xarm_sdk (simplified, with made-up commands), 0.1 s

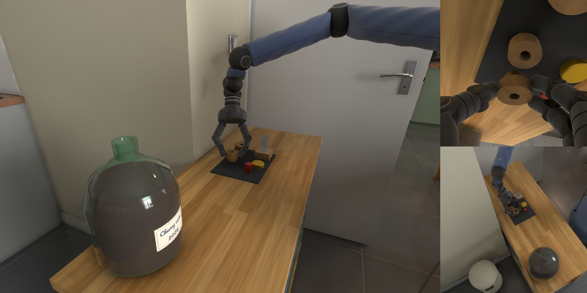R 770 -353 781, -10 49 -87, -98 -19 0, 41, tips 0 -32 177, 15 32 178, -15 31 178. Base. Camera 624 461 1171, 21 -89 -41, -97 -23 0
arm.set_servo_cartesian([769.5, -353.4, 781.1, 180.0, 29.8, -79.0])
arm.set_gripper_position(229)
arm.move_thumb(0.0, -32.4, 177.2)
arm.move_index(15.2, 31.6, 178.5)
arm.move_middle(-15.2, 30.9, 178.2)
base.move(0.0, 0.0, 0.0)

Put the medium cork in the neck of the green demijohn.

arm.set_servo_cartesian([773.1, -340.9, 828.6, 179.9, 29.9, -79.2])
arm.set_gripper_position(146)
arm.move_thumb(0.0, -28.8, 176.3)
arm.move_index(15.2, 27.8, 177.7)
arm.move_middle(-15.2, 27.3, 177.6)
base.move(0.1, 0.2, 0.0)
